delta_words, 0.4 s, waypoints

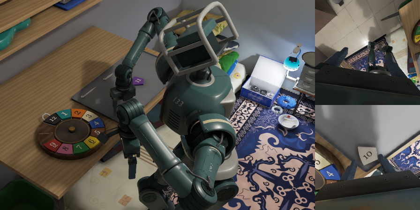R -83 1360 1538, -1 100 0, 89 1 46, 64. L -28 1025 910, 0 100 0, -21 0 98, 110. Base. Camera 1412, 4 65 76, 100 -6 0

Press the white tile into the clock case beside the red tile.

R down 7 tipaway 0 L right 0 B500500500
